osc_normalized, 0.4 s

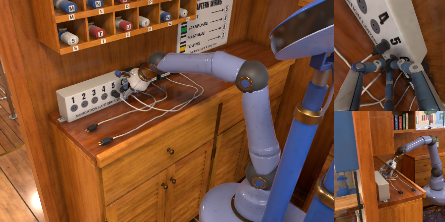R 647 110 67, 69 3 -72, 39 -86 33, 17, tips 0 -19 146, 10 6 143, -17 10 146. Base. Camera -248 764 691, 59 -59 -55, -68 -73 4

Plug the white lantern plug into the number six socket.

[0.031, 0.001, 0.001, 0.000, 0.000, 0.000, 0.99, 0.000, 0.018, -0.006, -0.025, -0.014, -0.012, 0.021, -0.017, -0.007, 0.000, 0.000, 0.000]
